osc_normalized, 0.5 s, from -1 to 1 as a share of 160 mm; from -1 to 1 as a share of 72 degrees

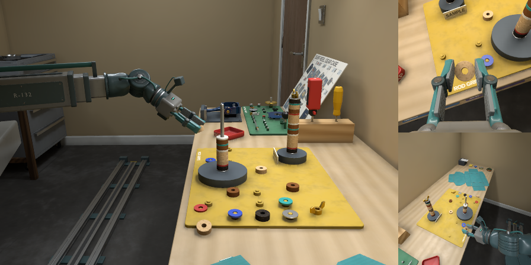R 723 -76 115, 71 -42 -57, -57 -81 -11, 31. Base. Camera 448 -1092 424, 25 92 -30, 96 -27 -3

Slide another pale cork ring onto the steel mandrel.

[0.063, -0.488, 0.539, 0.021, 0.108, 0.087, 0.56, 0.000, 0.000, 0.000]
